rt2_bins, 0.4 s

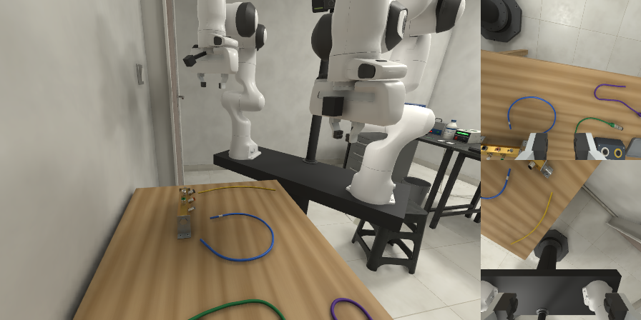R 512 -130 372, 0 0 -100, 0 -100 0, 80. L 562 332 289, -4 7 -100, 47 88 4, 24. Camera 1062 452 393, -73 -59 -35, -64 77 4

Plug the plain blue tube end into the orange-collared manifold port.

0 128 128 128 128 128 128 0 148 116 101 137 141 26 179
